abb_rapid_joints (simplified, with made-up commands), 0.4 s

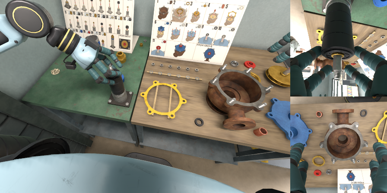R joints 136 61 -102 99 -62 115 132, 402 -299 1120, 0 0 -100, 0 100 0, 112, tips 19 -66 131, 19 66 131, -19 66 131, -19 -66 131. L joints 99 87 -84 132 120 -65 -121, 377 173 995, 17 -62 -76, 97 26 0, 49, tips 19 31 131, 19 -34 131, -19 -19 129, -19 19 129. Torso joints 605. Base. Camera 120 14 1291, 52 11 -85, 21 -98 0
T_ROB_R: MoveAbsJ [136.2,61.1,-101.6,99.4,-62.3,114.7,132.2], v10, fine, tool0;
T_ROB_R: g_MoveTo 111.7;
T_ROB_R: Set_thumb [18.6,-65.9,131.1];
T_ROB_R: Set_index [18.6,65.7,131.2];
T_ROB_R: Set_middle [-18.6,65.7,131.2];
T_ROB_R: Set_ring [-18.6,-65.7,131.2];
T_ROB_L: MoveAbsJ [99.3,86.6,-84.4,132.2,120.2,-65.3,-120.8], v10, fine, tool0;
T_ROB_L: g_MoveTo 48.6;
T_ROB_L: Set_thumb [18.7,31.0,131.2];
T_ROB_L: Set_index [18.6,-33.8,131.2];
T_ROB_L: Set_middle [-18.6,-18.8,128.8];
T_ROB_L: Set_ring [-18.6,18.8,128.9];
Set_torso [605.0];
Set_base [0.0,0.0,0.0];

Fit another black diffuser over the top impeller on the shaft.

T_ROB_L: MoveAbsJ [100.9,86.1,-82.6,131.4,121.6,-67.5,-118.9], v20, fine, tool0;
T_ROB_L: g_MoveTo 70.2;
T_ROB_L: Set_thumb [19.0,42.8,131.2];
T_ROB_L: Set_index [18.6,-45.7,131.2];
T_ROB_L: Set_middle [-18.6,-37.1,130.4];
T_ROB_L: Set_ring [-18.6,37.0,130.4];
Set_base [-0.1,-0.1,0.0];
